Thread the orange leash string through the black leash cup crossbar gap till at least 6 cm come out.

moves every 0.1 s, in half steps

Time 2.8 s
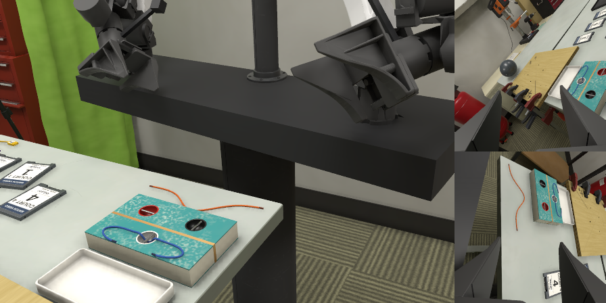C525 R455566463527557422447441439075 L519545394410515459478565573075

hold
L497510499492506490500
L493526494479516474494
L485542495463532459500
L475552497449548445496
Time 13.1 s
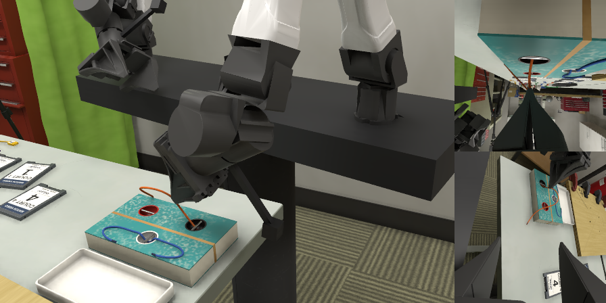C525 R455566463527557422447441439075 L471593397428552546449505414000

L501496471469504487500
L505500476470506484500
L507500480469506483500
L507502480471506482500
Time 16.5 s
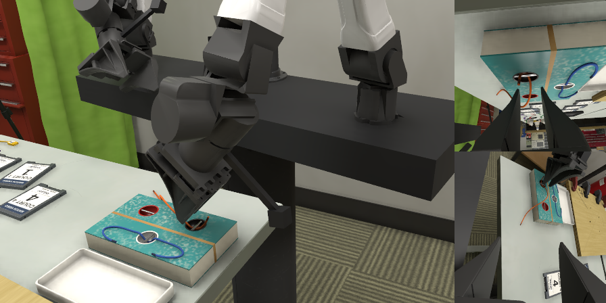C525 R455566463527557422447441439075 L475597393441574533445494417030

L531484513
L526488511
L519490509
hold
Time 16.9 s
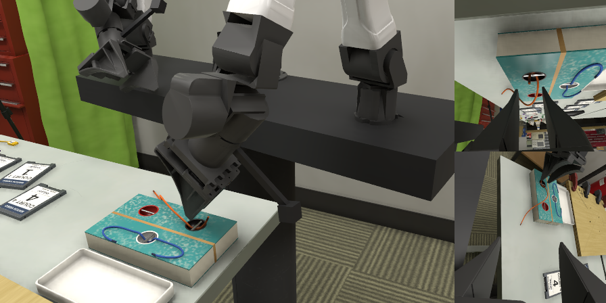C525 R455566463527557422447441439075 L478596394442574533445495416030

hold
hold
L518506508506502498500
L530520509508502494496
L537524506
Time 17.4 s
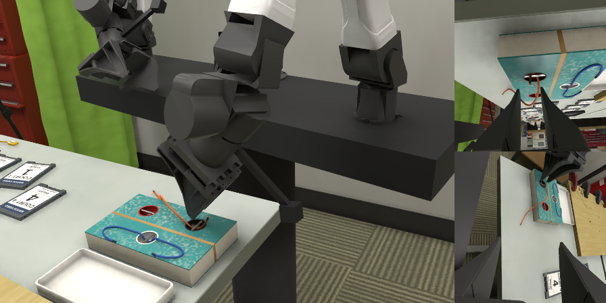C525 R455566463527557422447441439075 L479596394442574534445495417026

L540526503508502494496
L538526504
L535524505509502496500
hold
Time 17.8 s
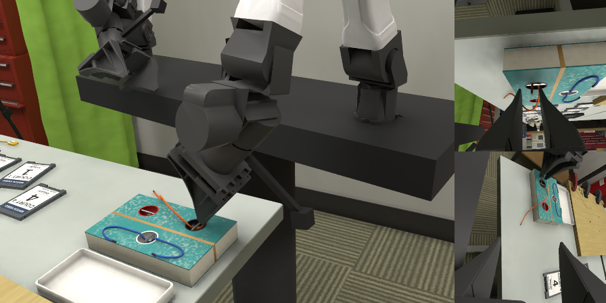C525 R455566463527557422447441439075 L482598392442575534445496416022

hold
hold
L515512515509502496478
hold
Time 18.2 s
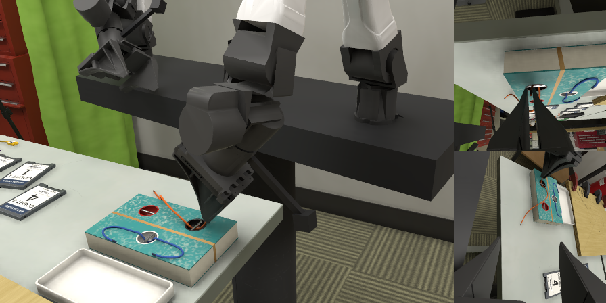C525 R455566463527557422447441439075 L483599392442574534445496417000

hold
hold
L511506511506500498500
L506482498502502504500
L502456484499504507500
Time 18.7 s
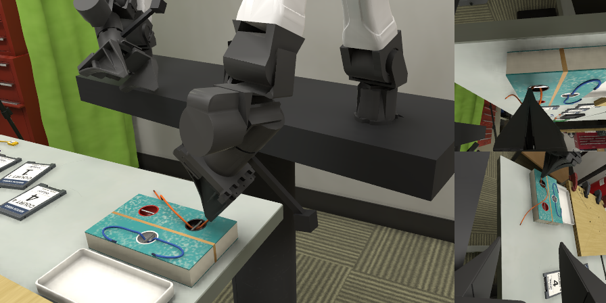C525 R455566463527557422447441439075 L483599392443574535445497417000

L509442475496504506500
L514432466493502505500
L525434455488502498500
L542446455485502489500
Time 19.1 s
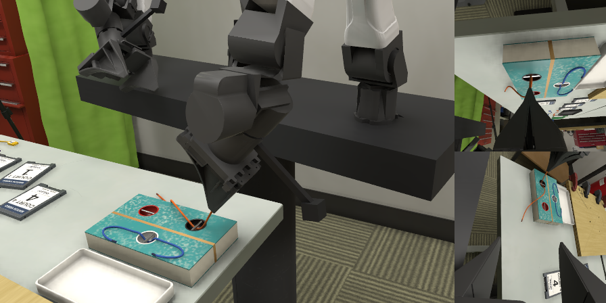C525 R455566463527557422447441439075 L485592388442575533445493417000

L555458451481502480500
L565466447476504473500
L564480445476504473500
L558498448479506476500
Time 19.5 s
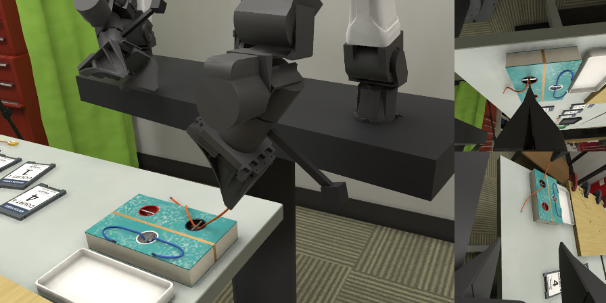C525 R455566463527557422447441439075 L492588382449582527444493418000

L555526460487504484500
L551550477495504489500
L544560486501502493500
L542564496
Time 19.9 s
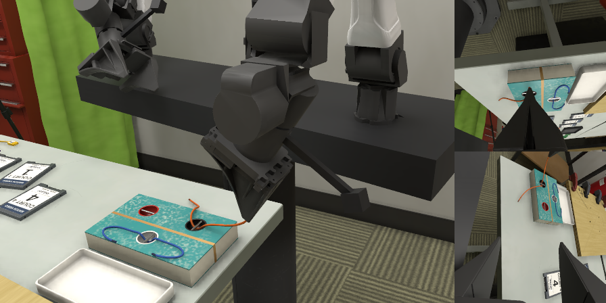C525 R455566463527557422447441439075 L498593378453585525443493418000

L533554501
L523536497499502498500
hold
hold
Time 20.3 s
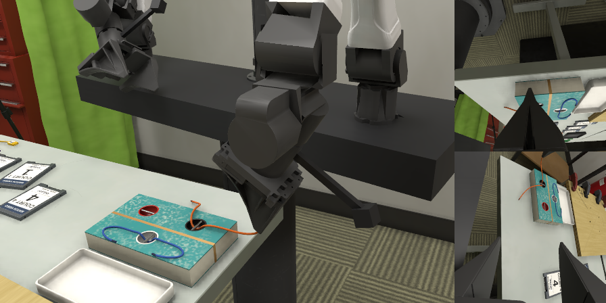C525 R455566463527557422447441439075 L501597378455585526443495418000

hold
L507514497499500498500
hold
L508514499501500497525
hold
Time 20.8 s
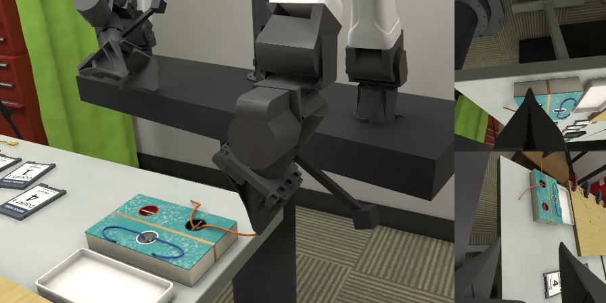C525 R455566463527557422447441439075 L500597378454585526443494418004

hold
hold
L507504497499500498512
L510480494500500500500
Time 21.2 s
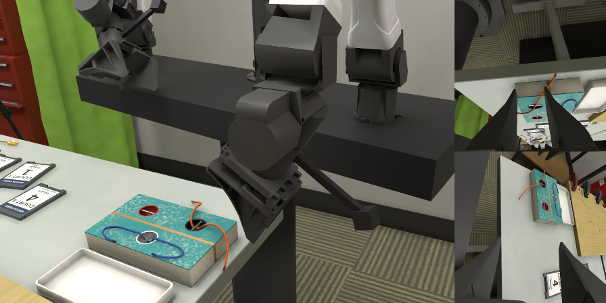C525 R455566463527557422447441439075 L500597378455585526443495418037

L516450491501498502520
L527426487500488500500
L534406484497478499505
L542404498498468496500
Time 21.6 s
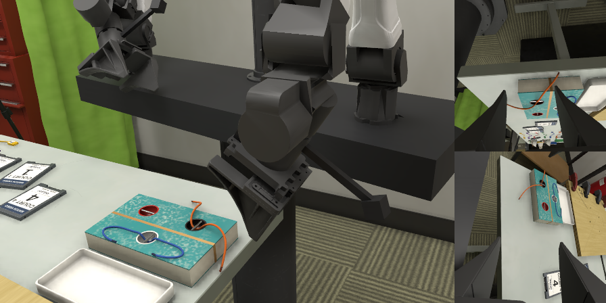C525 R455566463527557422447441439075 L503592378454585526445496416062

L556416525503460492506
L564430545508454488500
L569440558510450487504
L568444559511450489500
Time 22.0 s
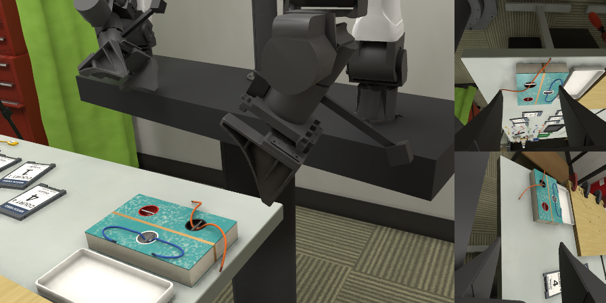C525 R455566463527557422447441439075 L508579379450585515459492409072

L559444549508452492503
L548450537504458494500
L540464529504466494500
L532480526506474493500
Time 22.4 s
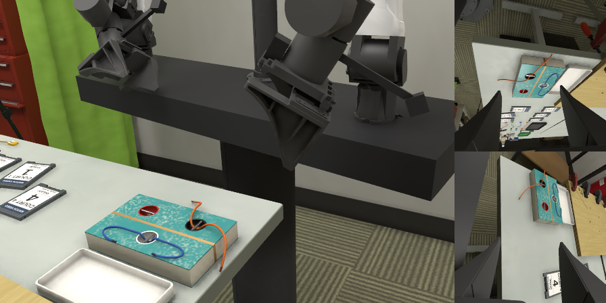C525 R455566463527557422447441439075 L513570383448585505475491404075

L528492521
L525500518
hold
hold
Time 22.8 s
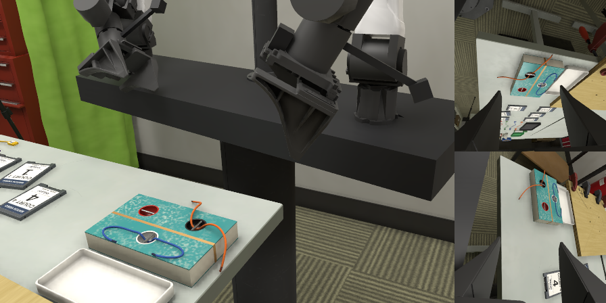C525 R455566463527557422447441439075 L515569385448586504480493402075

hold
hold
L514504507503494497500
hold
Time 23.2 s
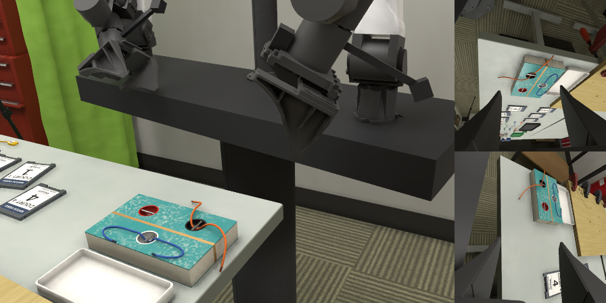C525 R455566463527557422447441439075 L515569385449586504481493402075

hold
hold
L514504507
hold
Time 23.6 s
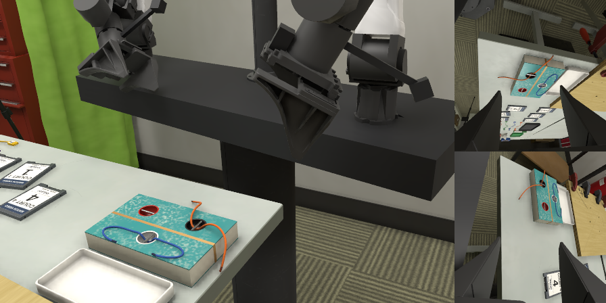C525 R455566463527557422447441439075 L515569385449586504481493402075

done
